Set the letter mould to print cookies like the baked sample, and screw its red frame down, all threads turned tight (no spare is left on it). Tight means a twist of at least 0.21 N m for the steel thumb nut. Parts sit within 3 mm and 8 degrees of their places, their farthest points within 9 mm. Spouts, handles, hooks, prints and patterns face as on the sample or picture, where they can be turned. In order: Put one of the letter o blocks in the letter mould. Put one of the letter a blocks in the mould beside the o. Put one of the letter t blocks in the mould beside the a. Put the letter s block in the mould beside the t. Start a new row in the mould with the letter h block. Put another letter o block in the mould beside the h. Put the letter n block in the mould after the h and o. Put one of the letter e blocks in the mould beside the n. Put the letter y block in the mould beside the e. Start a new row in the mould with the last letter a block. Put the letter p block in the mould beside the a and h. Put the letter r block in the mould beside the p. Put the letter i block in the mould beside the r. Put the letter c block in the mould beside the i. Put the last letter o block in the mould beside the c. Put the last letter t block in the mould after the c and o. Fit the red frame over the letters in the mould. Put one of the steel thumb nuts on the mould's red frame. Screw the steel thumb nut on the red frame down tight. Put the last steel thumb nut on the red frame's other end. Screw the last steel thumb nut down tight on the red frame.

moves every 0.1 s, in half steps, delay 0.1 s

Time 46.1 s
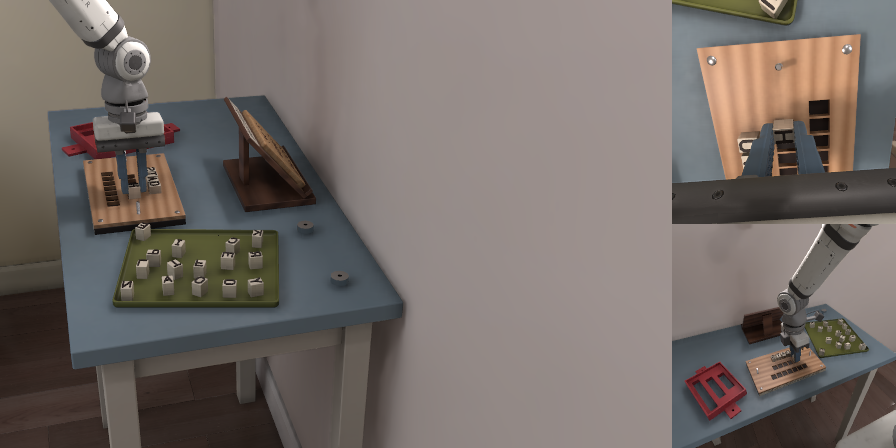C530 R419678581502600493405500468019e373546549

hold
R498494499
R498488499
R499484497
R501484498
R501490498
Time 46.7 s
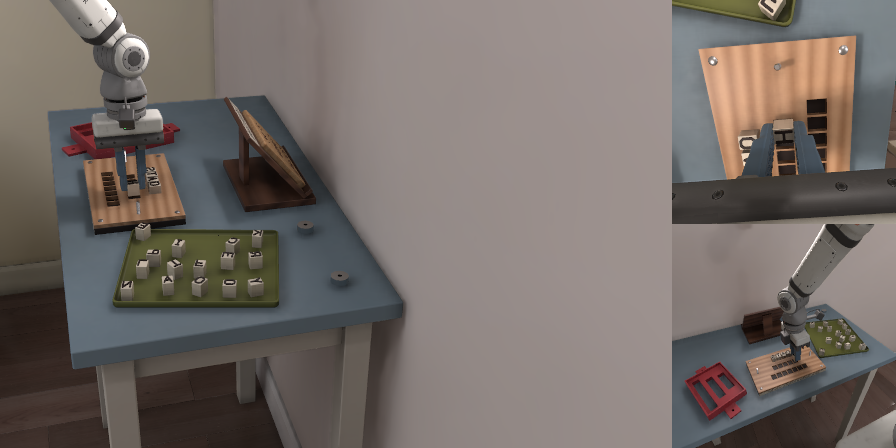C530 R419676580502600493405500468019e372545548

hold
hold
hold
R499504502499502502500
R499510502
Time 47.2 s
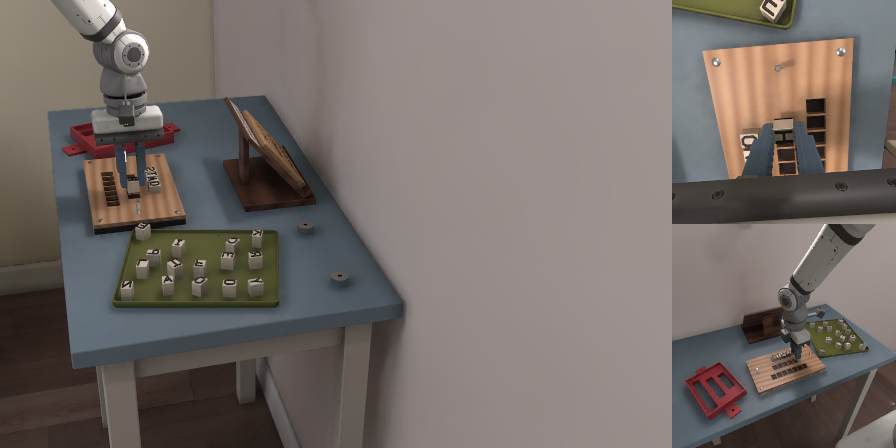C530 R419675580502600493405500468019e371545547

R501512503
R500510500
R500510500
R500512500
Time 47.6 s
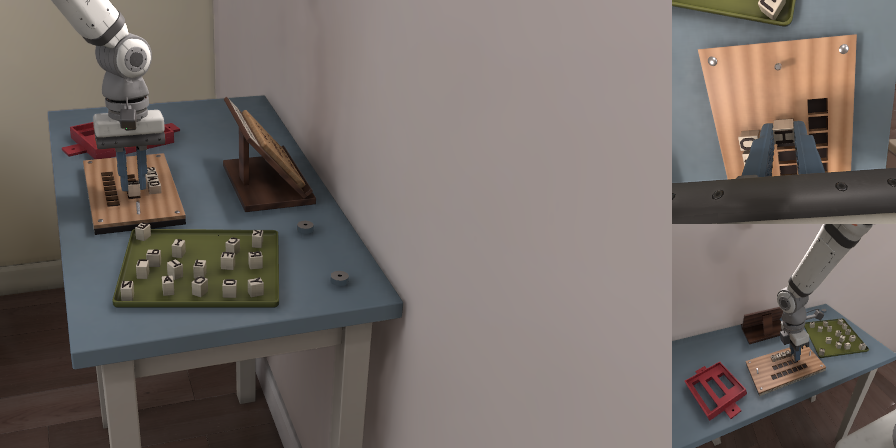C530 R419677580501600492405499469019e373546548

R500512500
R500514500
R500516500
R502500501500500500500
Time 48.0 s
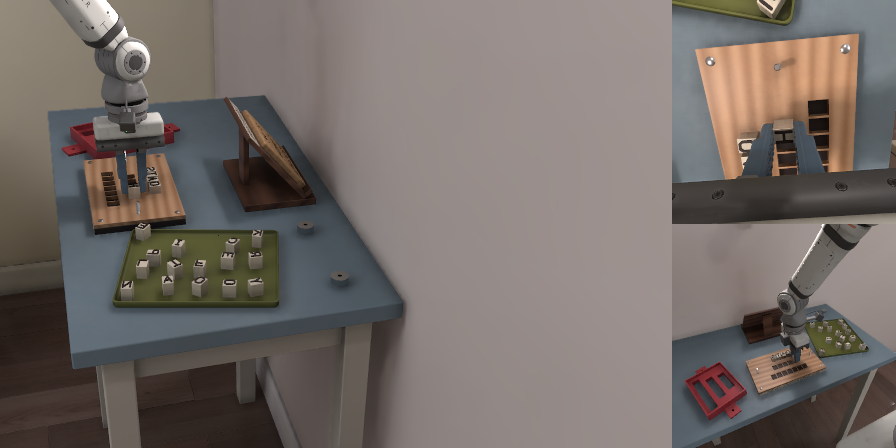C530 R419678580502600492405499469019e373546549

R500500500
hold
hold
hold
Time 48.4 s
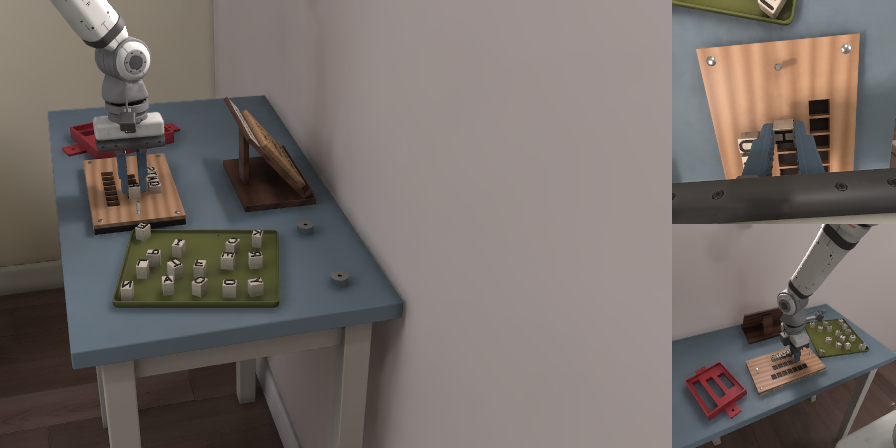C530 R419678580502600492405499469019e373546549

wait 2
R500498500
R500496500
R500496500494500498500
R500498500489500496500
R500504500
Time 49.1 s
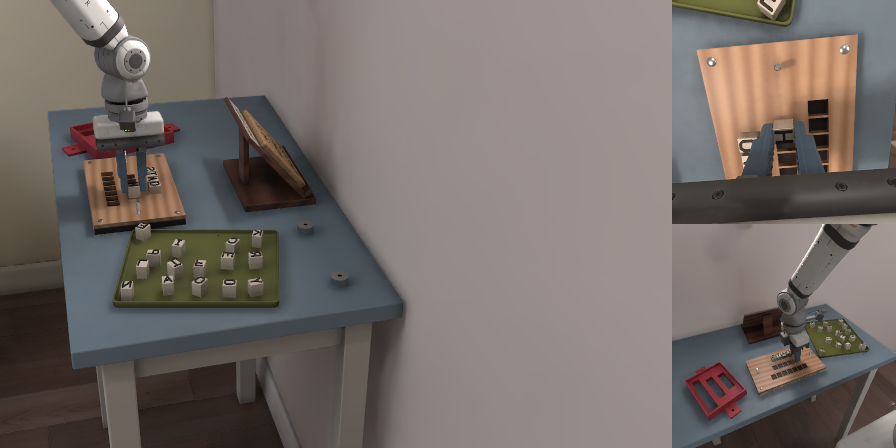C530 R419678580502600492405499469019e373546549

R500510500
R501510498
R501512498
R501514498
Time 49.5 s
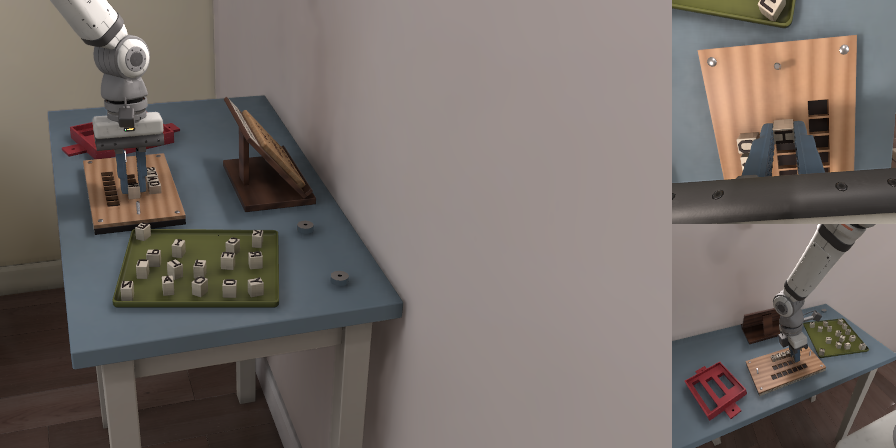C530 R419678581503599487405499469019e373547551

R500500500
hold
hold
hold
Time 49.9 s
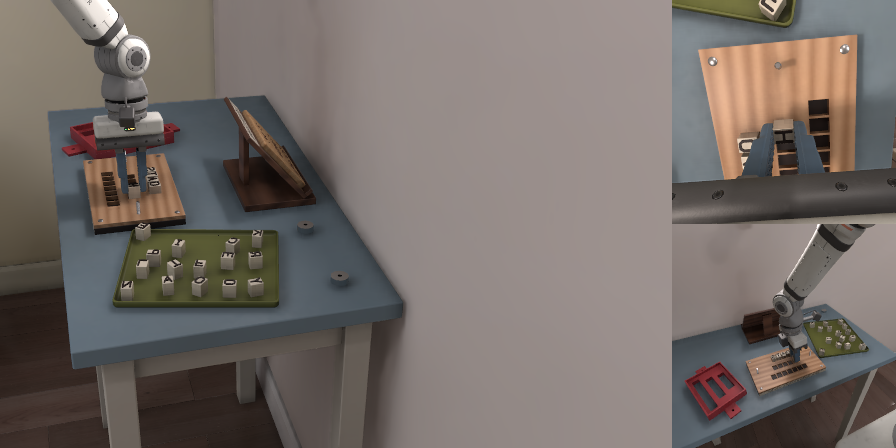C530 R419678581503599487405499469019e373547551

hold
hold
R501494498
R501488498
R500484500
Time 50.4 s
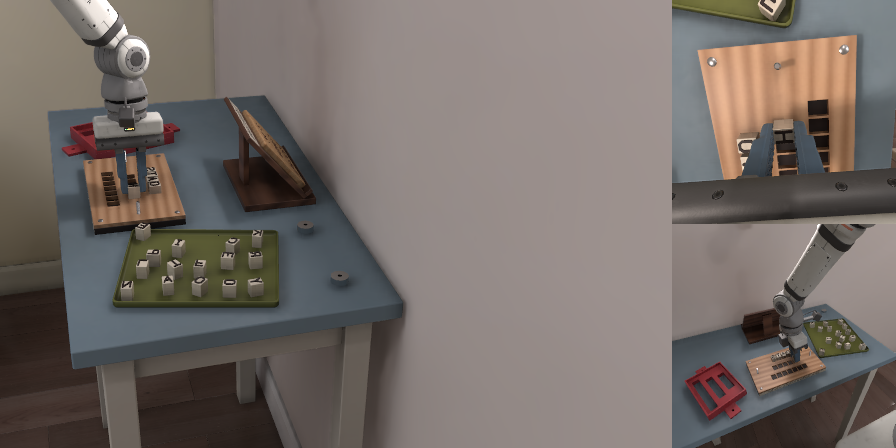C530 R419678580503599487405499469019e373547550

R500484500502500501500
R500490500
R499496497502500501500
R500498500
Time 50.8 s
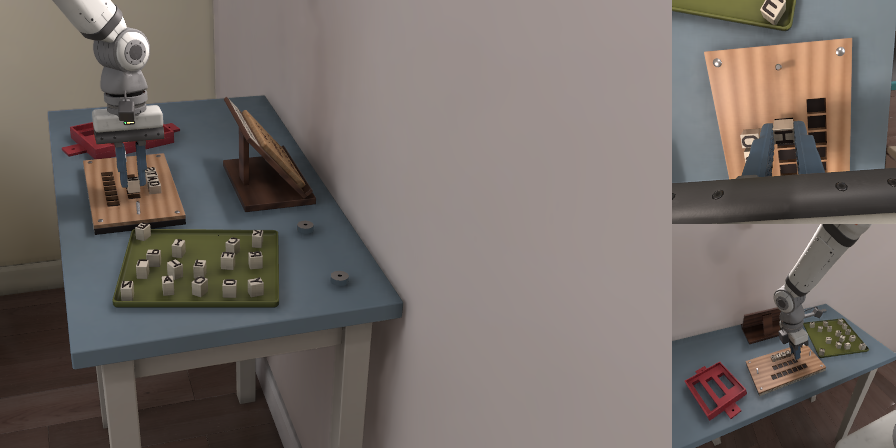C530 R419675580503599488405499469019e371545549

hold
R500500500
R500506500
R500510500
